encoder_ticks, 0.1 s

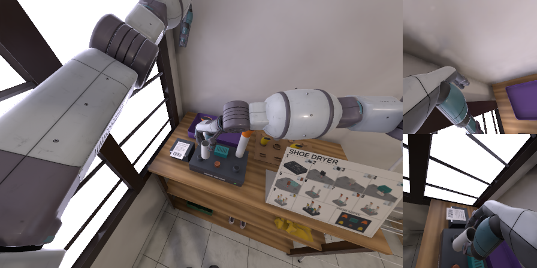R joints 97 50 -99 130 50 -59 55, 533 -45 224, 0 -1 -100, 80 59 -1, 33, tips 22 29 153, 34 83 155, 9 83 155. L joints 106 -5 -36 28 22 -101 13, 924 47 549, -26 23 -94, -96 -4 26, 119, tips 21 14 152, 30 -130 154, 6 -130 154. Torso joints 551. Base. Camera 132 -4 712, 69 -3 -72, -5 -100 0
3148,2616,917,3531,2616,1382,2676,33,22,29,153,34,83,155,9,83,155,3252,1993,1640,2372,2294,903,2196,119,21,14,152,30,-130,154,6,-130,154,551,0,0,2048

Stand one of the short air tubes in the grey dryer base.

3125,2579,912,3491,2586,1393,2686,18,23,50,148,33,73,152,9,72,150,3250,1995,1640,2379,2294,898,2198,119,21,13,152,30,-130,154,6,-130,154,551,0,0,2048
